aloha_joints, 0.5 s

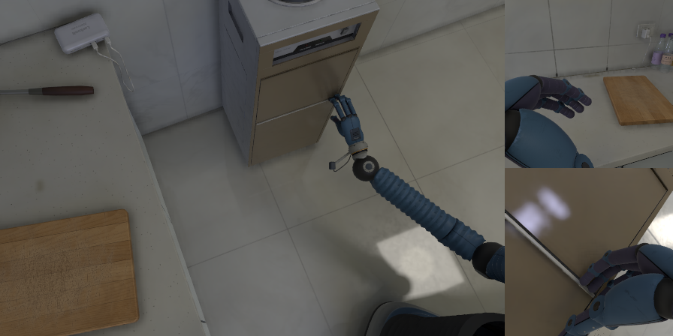R joints 15 14 16 95 94 33 -83, 714 -666 422, 61 -65 -45, 31 -33 89, 69, tips 15 3 143, 23 86 143, 6 87 143, -10 81 137. L joints 126 51 -69 135 60 -105 135, 635 152 1063, 58 -41 -70, -66 -75 -11, 116, tips 15 27 139, 23 -111 142, 6 -111 142, -11 -112 137. Torso joints 113. Camera 741 131 1854, 10 -32 -94, -92 -40 4
[2.204, 0.882, -1.211, 2.349, 1.051, -1.832, 2.353, 1.00, 0.015, 0.027, 0.139, 0.023, -0.111, 0.142, 0.006, -0.111, 0.142, -0.011, -0.112, 0.137, 0.257, 0.243, 0.274, 1.659, 1.636, 0.573, -1.452, 0.59, 0.015, 0.003, 0.143, 0.023, 0.086, 0.143, 0.006, 0.087, 0.143, -0.010, 0.081, 0.137, 0.113]

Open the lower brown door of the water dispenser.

[2.207, 0.880, -1.209, 2.346, 1.053, -1.834, 2.351, 1.00, 0.015, 0.027, 0.139, 0.023, -0.111, 0.142, 0.006, -0.111, 0.142, -0.011, -0.112, 0.137, 0.255, 0.242, 0.286, 1.714, 1.991, 0.576, -1.778, 0.50, 0.015, 0.003, 0.143, 0.024, 0.079, 0.143, 0.006, 0.072, 0.142, -0.010, 0.081, 0.137, 0.112]
